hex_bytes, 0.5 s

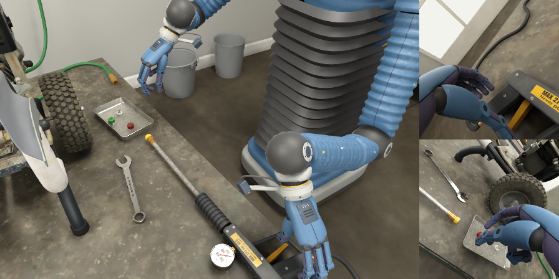R -163 521 844, -1 100 2, -83 0 -55, 14, tips 24 51 142, 23 92 142, 1 67 144, -8 29 61. L 176 622 320, 0 100 0, -38 0 92, 80, tips 15 6 142, 23 -89 142, 6 -90 142, -10 -90 137. Camera 676, 0 67 75, 100 1 0

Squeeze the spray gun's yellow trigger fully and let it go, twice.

8028008008008007FFE1E8008008008008008008008008008008008006F982044A8008007FF4F2800800800800800800800800800800800800
